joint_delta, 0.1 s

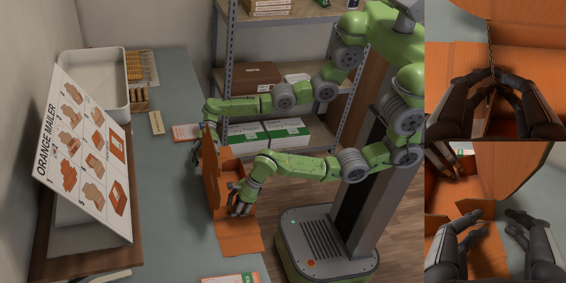R joints 10 17 42 25 89 -94 22, 657 -84 819, 29 82 -50, 95 -29 10, 37, tips 18 -29 147, 18 25 146, -18 25 146, -18 -23 146. L joints -5 -19 73 49 26 -96 126, 588 166 805, 40 2 -91, 4 -100 0, 0, tips 19 3 145, 18 -10 145, -18 -7 146, -18 7 146. Torso joints 641. Base. Camera 855 990 1889, -16 -74 -66, -98 19 3

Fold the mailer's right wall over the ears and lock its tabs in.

R541483525497509471538497t500503499i500498500m500499500r500501500 L496468479545473549485500t499490495i500520492m500520490r500480490 T497 B500500500
